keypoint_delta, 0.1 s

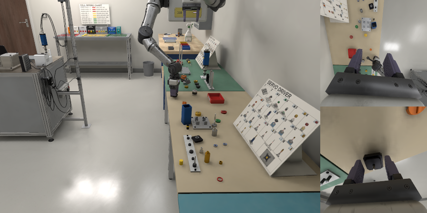R 102 596 1503, 0 100 0, -31 0 -95, 54. L 163 95 1296, -2 93 -36, -100 2 10, 55. Base. Camera 633, 0 42 91, 100 0 0

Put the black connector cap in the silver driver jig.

R500500500491500472509500529 L500500500
